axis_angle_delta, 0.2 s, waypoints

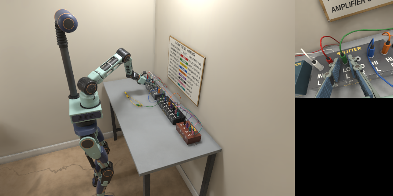R 649 382 82, 82 4 -57, 5 -100 0, 27. Base. Camera 41 -1360 1098, 25 80 -54, 95 -30 0

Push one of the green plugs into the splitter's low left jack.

position: 0.0 -0.1 0.2; rotation: 0.39 0.91 -0.13 0.3; gripper: 3.1
base: 0.0 0.0 0.0
